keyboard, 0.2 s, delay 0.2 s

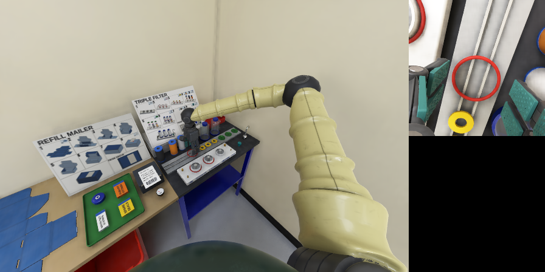R -79 598 621, 0 100 0, -61 0 79, 76. Base. Head -16 39. Camera 1465, 0 63 78, 100 0 0

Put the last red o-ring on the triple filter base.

> d1 f6
